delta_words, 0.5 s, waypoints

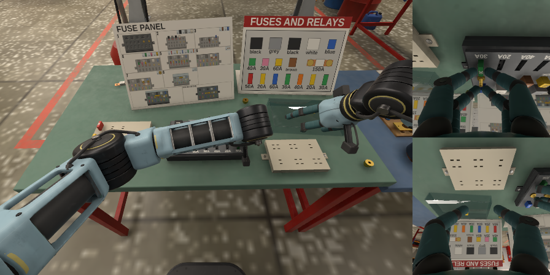R 294 371 345, -1 87 50, -100 0 -2, 41, tips 18 -29 131, 19 29 131, -19 66 131, -19 -66 131. L 103 477 379, 2 85 52, -100 2 -1, 11, tips 19 12 130, 19 -14 131, -19 -9 130, -19 9 131. Base. Head 0 52. Camera 541, 0 78 62, 100 0 0

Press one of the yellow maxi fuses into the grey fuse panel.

R left 1 tipaway 0t500499500i500500500m500500500r500501500 L tipaway 0 open 8t500505501i500496500m500491500r500508500 B500500500
